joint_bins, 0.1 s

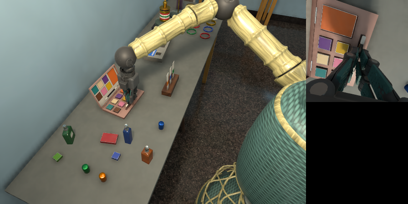R joints 116 8 69 90 -63 -76 -32, 706 174 48, -1 -1 -100, -97 -26 1, 7. Torso joints 423. Camera 150 632 795, 45 -50 -74, -74 -67 0

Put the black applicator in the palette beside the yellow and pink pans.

128 128 128 128 128 128 128 13 128
